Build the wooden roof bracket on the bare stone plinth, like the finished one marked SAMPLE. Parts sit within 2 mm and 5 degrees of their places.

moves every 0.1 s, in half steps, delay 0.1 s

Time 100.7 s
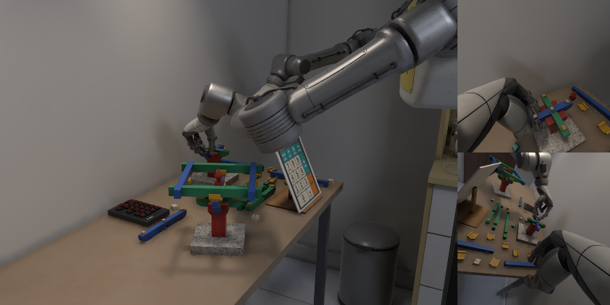C517 R530595624500600500420500440026t515530634i525572636m507572635r489543571e631527670 L483602573523592531585497448014t516466634i526436636m507436635r489454560e523553459

Lt499504500r500503507
Lt500501500r500503507
Lr500501506
Lr500500504
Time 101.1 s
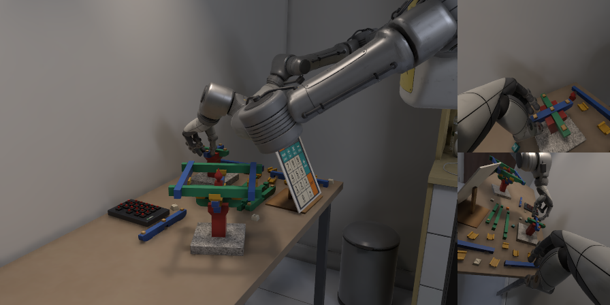C517 R530595624500600500420500440026t515530634i525572636m507572635r489543571e631527670 L483602573523592531585497448025t515470634i526429636m507429636r489457568e523553459

L500486497
L500464497
L502454499r500500501
L503464497
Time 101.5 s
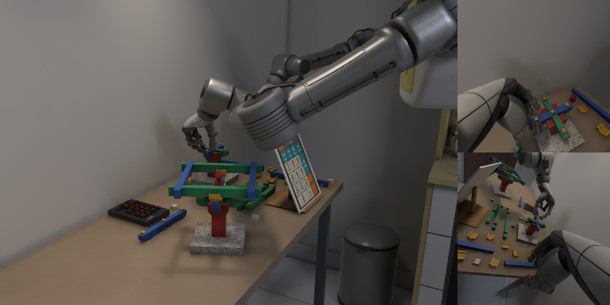C517 R530595624500600500420500440026t515530634i525572636m507572635r489543571e631527670 L482597573523592531585497448025t515470634i526429636m507428636r489457571e522552459

L503478497
hold
hold
hold
